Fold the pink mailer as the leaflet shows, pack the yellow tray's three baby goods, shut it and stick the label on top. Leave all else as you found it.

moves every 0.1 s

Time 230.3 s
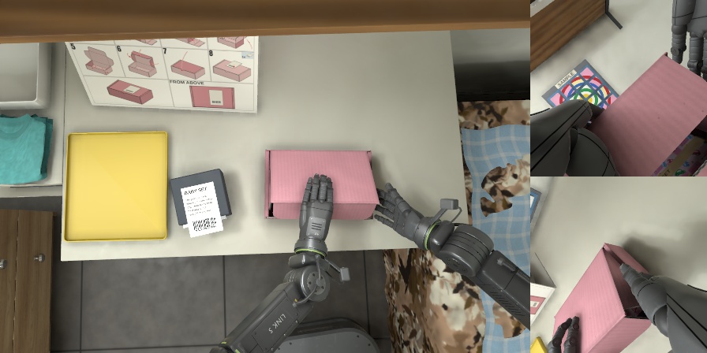C583 R555702261404519521526589538024t547587562i522621581m505626588r486619584l467604571e640671186 L533714265511585551483552416081t513510603i517415605m503410605r490410602l477413586e477652177

Rm496505494
Rr496506493 L500501504
Rm496505494 L501502508500500500500
L502505510
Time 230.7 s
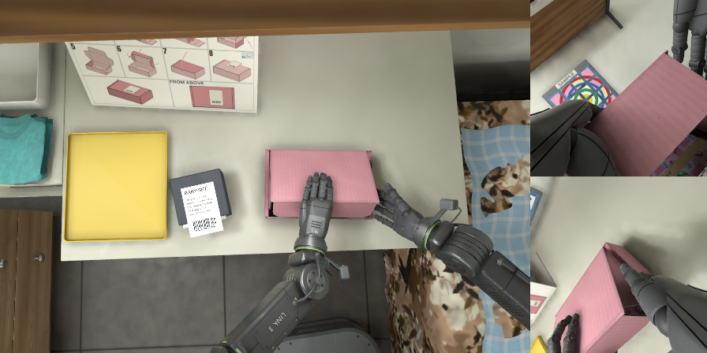C583 R554702261404518521525589538025t547587562i522621581m505628586r487620583l467604571e640671186 L533714266511585552483553417081t513509603i518416605m503410605r490410602l477413586e478652178

Rr495505494 L502508510500500500500
Rm495504495r495505493 L502511509500499500500
L502514507499499500500i500509502
Rr494505493 L502515505
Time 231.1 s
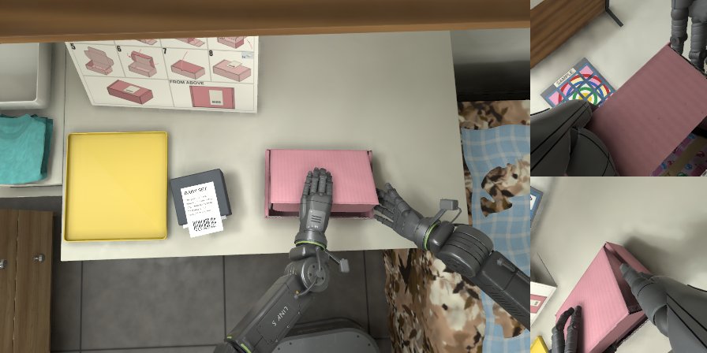C583 R554702261404518521525589539025t547587562i522621581m505628586r486621582l467604571e640671186 L533717269511585552484553417081t512509603i518416606m503410605r490410602l477413586e481656178

L502515504498499501500
Rm495504495 L502512503i499509501
Rr494505493 L501508503498499501500
L500505502495498501500
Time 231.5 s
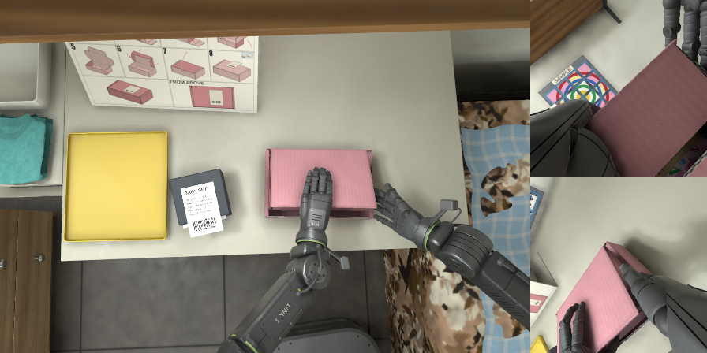C583 R554702261404518521525589539025t547587562i522621581m504629586r486621582l467604571e640671186 L534720270510585552485553417081t512509603i517415605m503410605r490410602l477413586e483658178

Rr493505493 L500504501491497502500t501498500i500511502e508491504
Rm494504495 L500503501488497502500i500512503e508489504
L499502501487496502500t501497501e508491504
Rr493505492 L499502502486496502500t501497501i499511503e509490503
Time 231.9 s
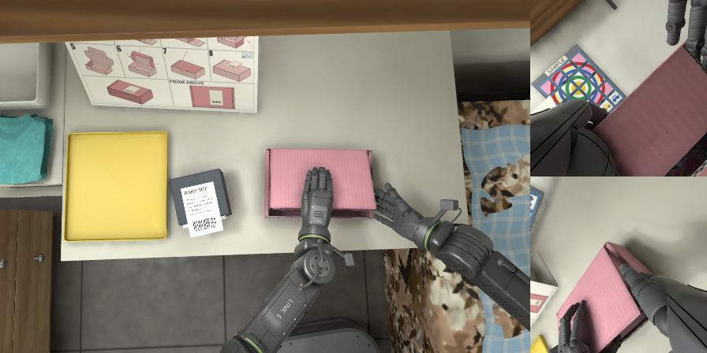C583 R554702261404518521525589539025t547587562i522621581m504629586r486621582l467604571e640671186 L534720269507590543488543411081t513510602i518415605m503410605r490410602l477413586e484656179

Rm495503495 L499503502486496502500i499511502e512490504
Rm495503496 L499502502486497503500t500495501e512492504
Rm495504495 L498501502486498503500i499509501e511493503
Rm495504494r493506492 L498500501485498502500i499508501e510496503
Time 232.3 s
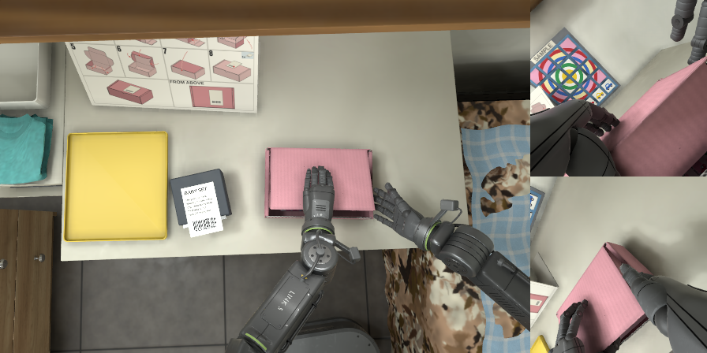C583 R554702261404517521525589539025t547587562i522621581m504628587r486621582l467604571e640671186 L534719269503596529489529405081t514508603i519414605m503410605r490410602l477413586e487653180

Rm495505493 L498500500485498502500i498510502
L498501497488498502500t499497500i498512502
Rm495504494 L498502494491499501500i497512503
Rm495505493r493505493 L498502492494499501500t498498501
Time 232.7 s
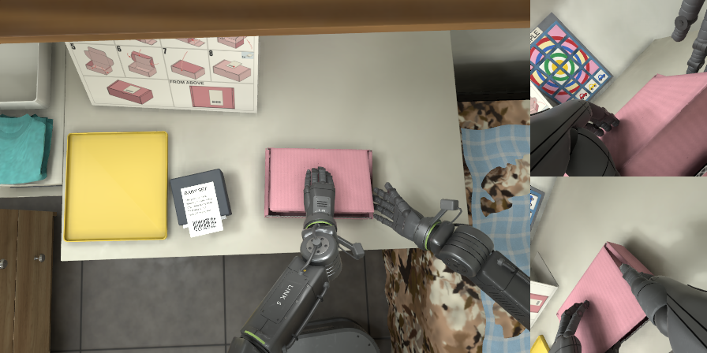C583 R554702261404517521525589539025t547587562i522621581m503629586r485621582l467604571e640671186 L534719268502598519490519402081t514508603i518414605m503410605r490410602l477413586e489651181

Rm495504493 L498501491495499501500
L498501493t498497501i498510502
Rm496505492r493506491
L499501497498500500500
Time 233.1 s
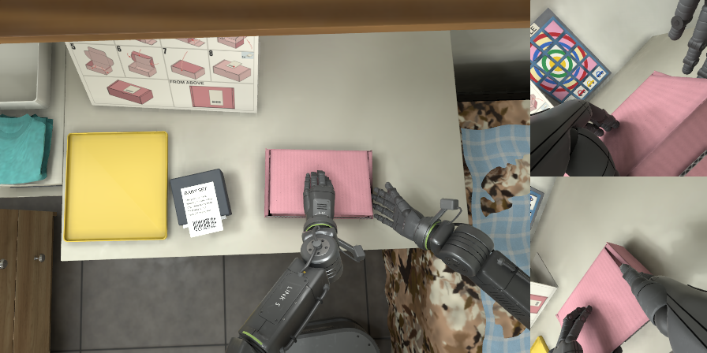C583 R554702262404518521525589539025t547587562i522621581m503628586r485620583l467604571e640671186 L533719266502599516491516402081t512507603i517416606m503410605r490410602l477413586e488650181

Rm496506492 L499501498
Rr494506492 Lt500499500
Lt500500499i499508501
Rm497506492 Lt500502500
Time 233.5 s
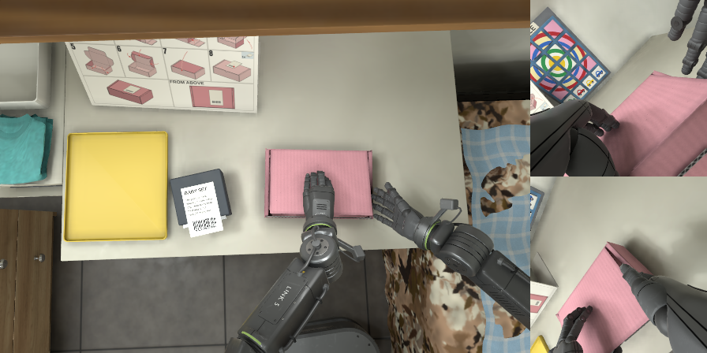C583 R554702262404518521525589539025t547587562i522621581m503629585r485621582l467604571e640671187 L533718266502599515491515402081t512506603i517416606m503410605r490410602l477413586e488650181

Rm497506492r494506491 Lt500503500i500507501
Li500508501
Lt501502500i500509502
Li500510502
hold
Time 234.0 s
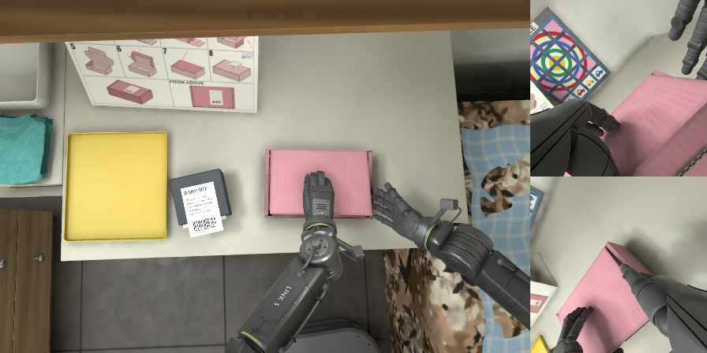C583 R554702262404518521525589539025t547587562i522621581m503629585r485621582l467604571e640671186 L533718266502599515491515402081t513511603i517418606m503410605r490410602l477413586e488650181

Li500507501
hold
Rm497506493r494506492 L499502498495500501500
Rr494505493 L498502496491500501500
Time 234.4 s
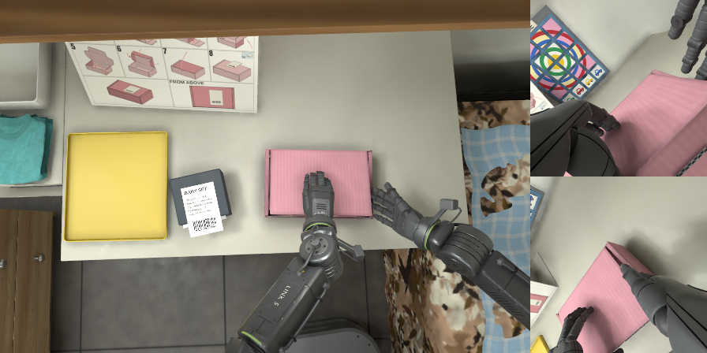C583 R554702262404518521525589539025t547587562i522621581m503629585r485621582l467604571e640671186 L533719266502599514491514401081t513511603i517418606m503410605r490410602l477413586e488650181

Rm498505494r494505494 L498503495488500502500i500507501
R501506499m498504495r494505493 L498503495487501502500
R503498499 L499504495487501502500
R505487499 L499505496487500501500
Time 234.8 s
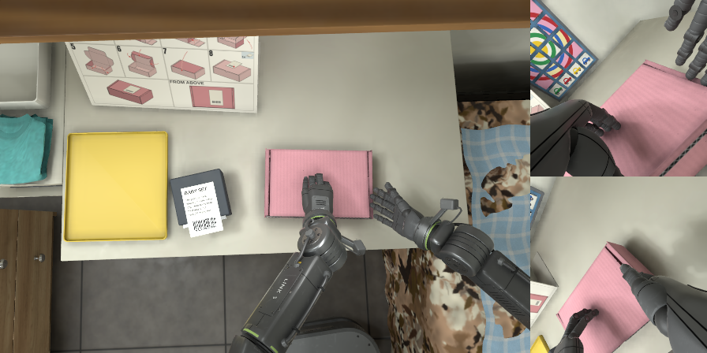C583 R555701262404518521525589538027t547587562i522621581m502631583r483623581l467604571e640671186 L532720264500600497490497401081t513511603i517419606m503410605r490410602l477413586e491650182

R511480496 L500506496487500501500i500506501
R515475492m501498502r501500500 L500505495488500501500
R519476489m502496504r505498503 L500504495491500501500i501493499m500502501
R519478490m502497504r505497504e518488493 L500505496i500488498m501504502
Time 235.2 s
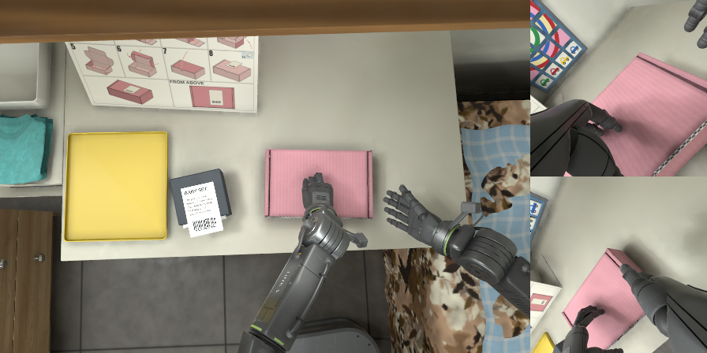C583 R559694260404517521524589538026t547587562i522621581m502630584r482625578l467604571e646668185 L532720263499599486490486401081t513511603i517423607m502405603r490410602l477413586e496652182

R513486494r503497504 Li500488498m501507503
R506494498 L499506497m502508503
Lm502508503
R500499500 Lm502509503
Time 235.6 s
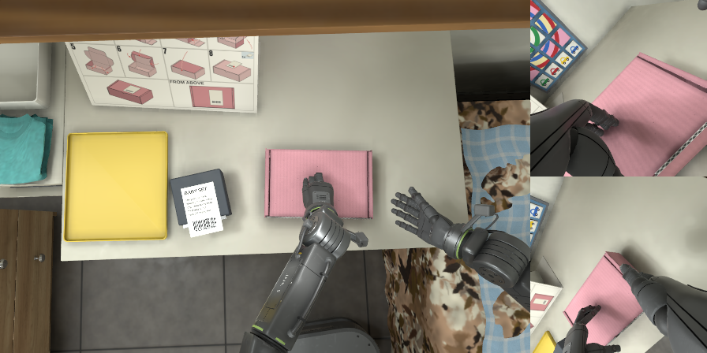C583 R563691258404517521524590538026t547587562i522621581m503629585r485622581l467604571e649666183 L533720263499599486491486401081t513511603i517413605m502406604r490410602l477413586e497652182

Lm502510503
R500500498501499499500 L499504496m502510503
R500502485507492494500 L499487496m503511504
R502504470514484488500 L496467495498500500500m503512504
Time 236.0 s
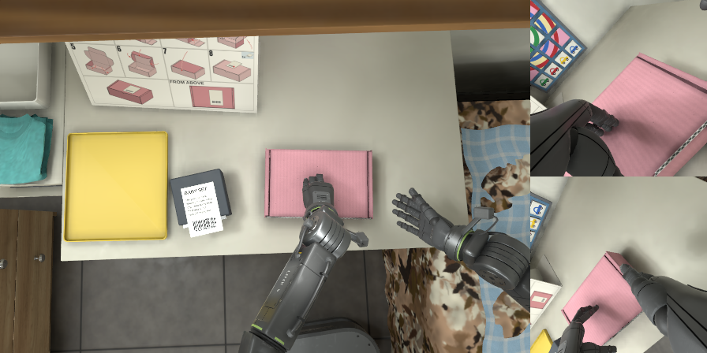C583 R563691256403520517525587543026t547587562i522621581m503629585r485622582l467604571e650665183 L532718263499599485490485402081t513510603i517413605m505414607r490410602l477413586e496652182

R505506457520478483500 L483456490503498501500m501506502
R507507452522475481500 L468458481508495501500m499496499
R508509452522474481500 L455472474513493502500m498494498e439465482
R510510454522474481500 L447483471516492501500m499495498e439472477
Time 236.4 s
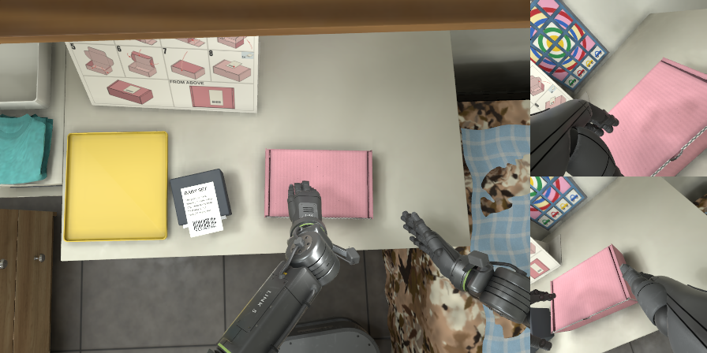C583 R566694241407537499526568568026t547587562i522621581m503629585r485622582l467604571e659664177 L524706258497600493495493400081t513511603i517413605m504413606r490410602l477413586e480640179

R513513457521474481500 L445491470517492502500m499497499
R516513459521474481500 L445493470517492501500
R519514460521474481500e520489480 L445493469517492502500
R520514461522474481500 L445493469517492502500
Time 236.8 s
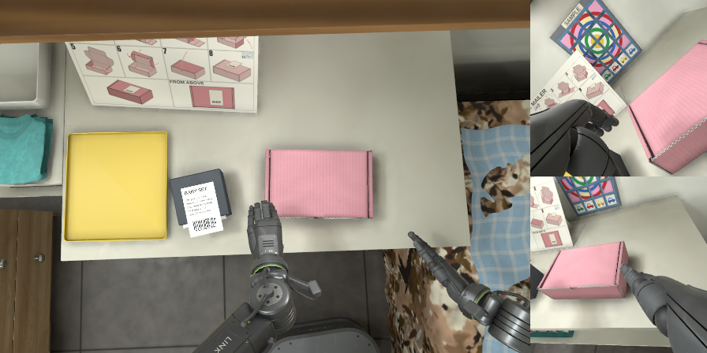C583 R573700224424562484511538592026t547587562i522621581m503629585r485622582l467604571e667661169 L502702247494598517506517402081t513511603i517412605m503410606r490410602l477413586e459635167

R522514463522474481500 L445493470517492502500
R524514466521475481500 L446494470517491501500e458512458
R526513469521475481500 L445494471517491502500e462513456
R527512471522475481500 L446495471518491502500e465514453
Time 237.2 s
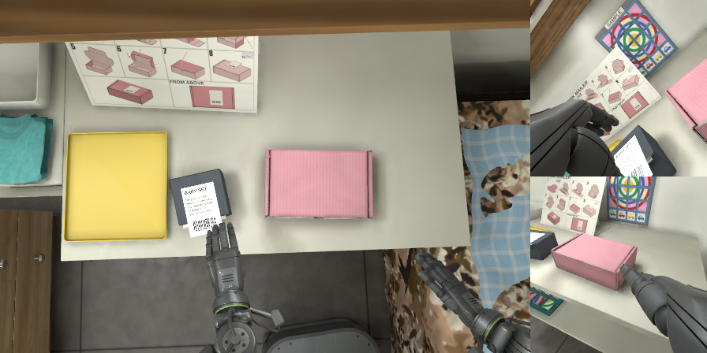C583 R583706213446583483487511599026t547587562i522621581m503629585r485622582l467604571e674657160 L482700238489593536516538409081t513511603i517412605m503410606r490410602l477413586e443638152

R528511473522474481500 L446495471518492502500e469516452
R528510475522474481500 L446495471518492502500e473516452
R529509478521475481500 L445494471517491502500e478514450
R528509481520476481500 L447495472517492502500e482513452
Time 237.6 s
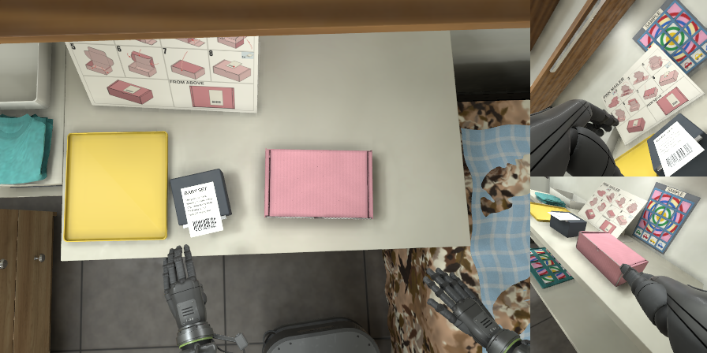C583 R594710205471595495457491590026t547587562i522621581m503629585r485622582l467604571e680653150 L463697228482582554524557421081t513511603i517412605m503410606r490410602l477413586e433644134

R521505487514483486500 L462497479512494502500
R511502493507491493500
R504501499502497498500 L495500497
hold
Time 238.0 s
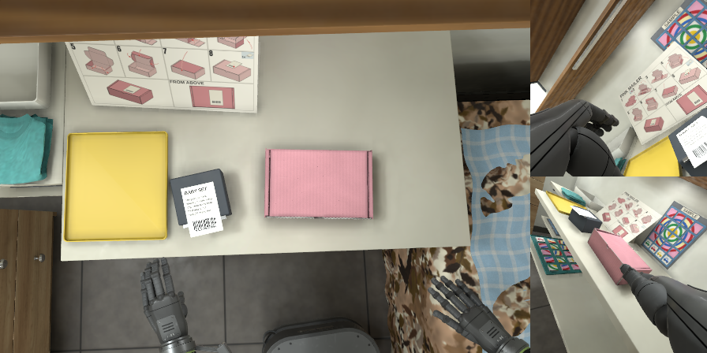C583 R598711203480598502446487583026t547587562i522621581m503629585r485622582l467604571e682650145 L456697224479578559526563427081t513511603i517412605m503410606r490410602l477413586e430646125

R500500500
hold
hold
hold
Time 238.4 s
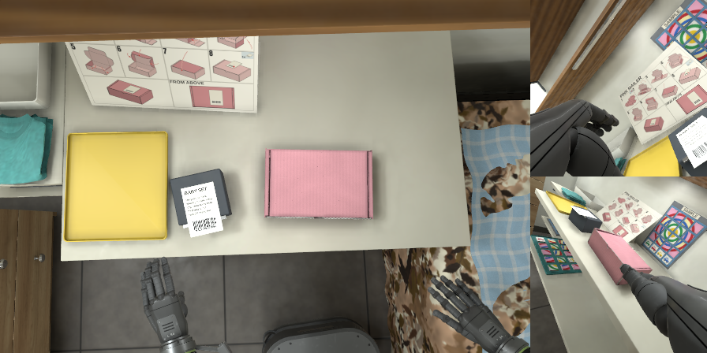C583 R598711203480598502446487583026t547587562i522621581m503629585r485622582l467604571e682650145 L456697224479578559526563427081t513511603i517412605m503410606r490410602l477413586e430646125

L501499499
hold
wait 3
Lm500504500r500501500
Li498498499m500522497r500516501l500504502
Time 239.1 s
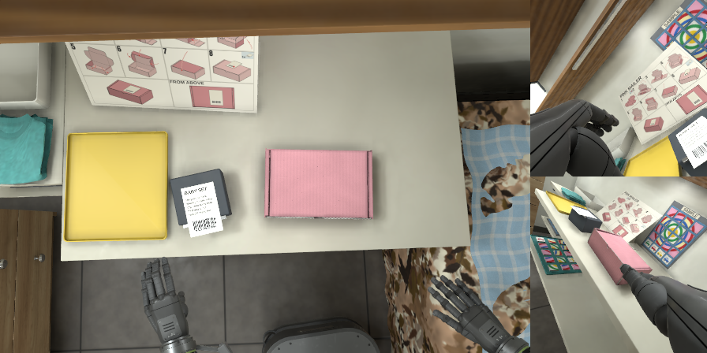C583 R598711203480598502446487583026t547587562i522621581m503629585r485622582l467604571e682650145 L456697224479578559526563427081t513511603i517412605m503413605r490411603l477413586e430646125

Li497498499m501544482r500544489l501525505
Li496498499m502546462r501552468l505549490
Lm502529465r502536455l505548467
Lr501513465l503526460
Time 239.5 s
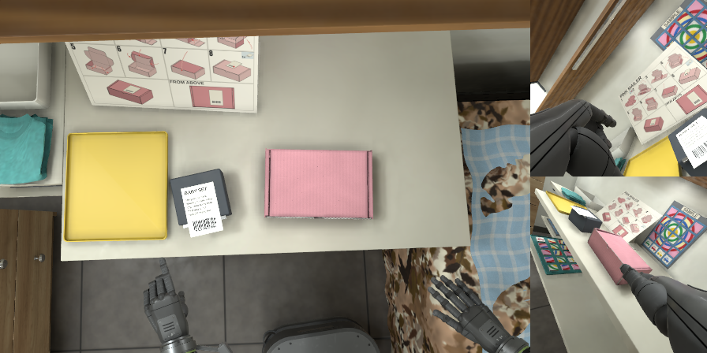C583 R598711203480598502446487583026t547587562i522621581m503629585r485622582l467604571e682650145 L456697224479578559526563427061t513510603i513411604m505463569r491466565l482467568e430646125

Lm500502493
Lm500500495l500498491
Lr501500498l500499497 B500500499
B500500490
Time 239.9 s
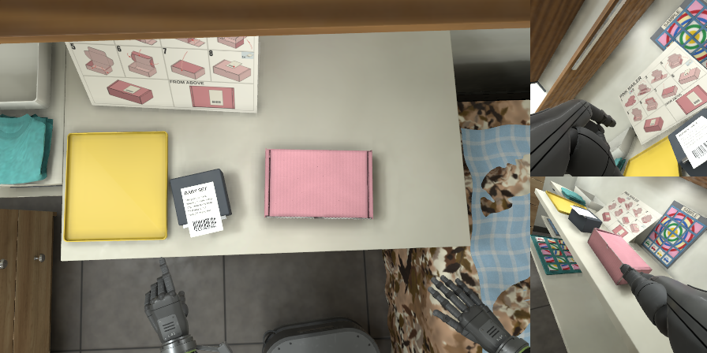C583 R598711203480598502446487583026t547587562i522621581m503629585r485622582l467604571e682650145 L456697224479578559526563427061t513511603i513411604m505463563r491466556l482467551e430646125

Ll501500499 B500500475
B500500462
L501499499 B500500460
B500500471
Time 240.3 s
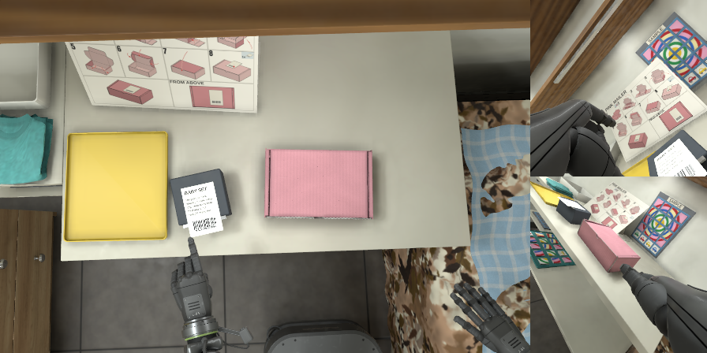C583 R610711198480598504455487588026t547587562i522621581m503629585r485622582l467604571e686650133 L470697235485578561518563424061t513511603i513411604m505463563r492466555l482467550e434646137

hold
hold
hold
hold
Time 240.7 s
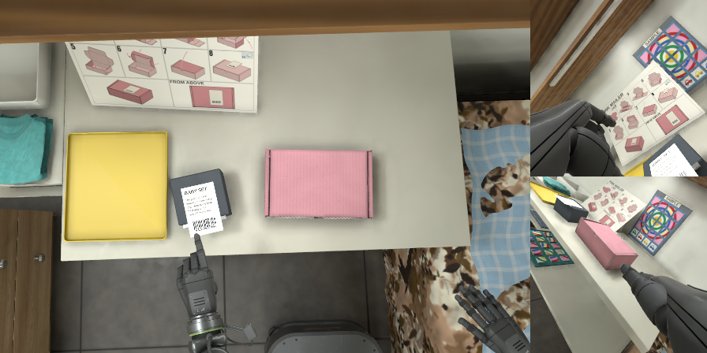C583 R610711198480598504456487589026t547587562i522621581m503629585r485622582l467604571e687650131 L471697235485578561517563424061t513511603i513411604m505463563r492466555l482467550e434646140

hold
L501509497505500501500t500499501i500502501
L501519494509500502500t500493501i500507501
L501527493512500503500t500488501i500512501
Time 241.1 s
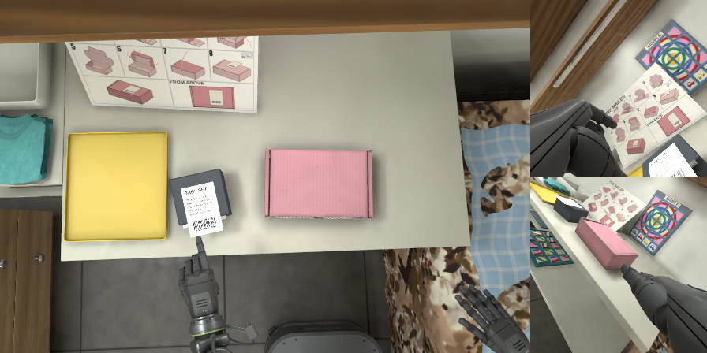C583 R610711198480598504456487589026t547587562i522621581m503629585r485622582l467604571e687650131 L471699235485574565516567427058t513509604i513414605m505463563r492466555l482467550e435648141

L501528492513500503500t500488501i500511501
L502529492513500503500i500512500e508524511
L502528492513500503500t500496499i500513500e509529509
L502528494513500503500t499496498i499512500e510531508
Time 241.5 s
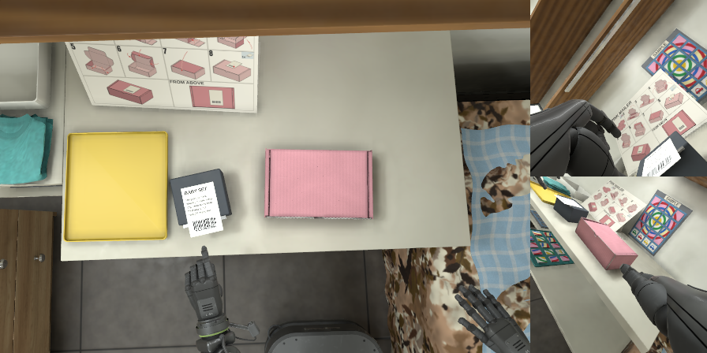C583 R610711198480598504456487589026t547587562i522621581m503629585r485622582l467604571e687650131 L472711233481561577513579440036t513496605i513432605m505463563r492466555l482467550e437656144

L501527496514500503500t499492499i499512500e512533508
L500526500514500503500t500490500i500507500e514533508
L499524504513500503500t500489500i500506500e515532508
L498521510512500502500t500489500i500504500e516531507
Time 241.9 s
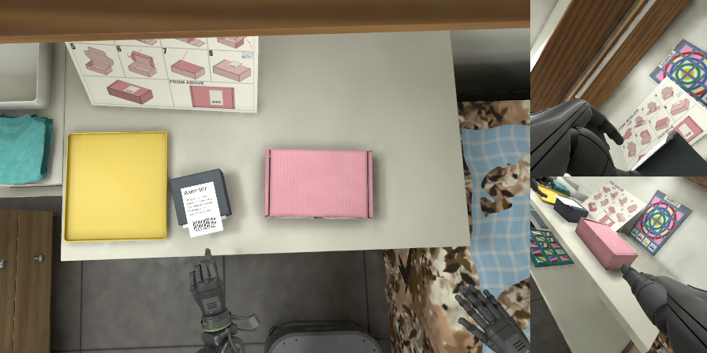C583 R610711198480598504456487589026t547587562i522621581m503629585r485622582l467604571e687650131 L472719234480547586510588454020t513485605i513441605m505463563r492466555l482467550e442667147

L497517516511500502500t500499500i500504500e517529508
L495511521t501489497i502514496m500500498r500500498l500500498e515523507
L495506523504500501500t500497500i500501500m500500499r499500500l500501500e513517506
L495502521t500492498i501506498l500500499e510511506
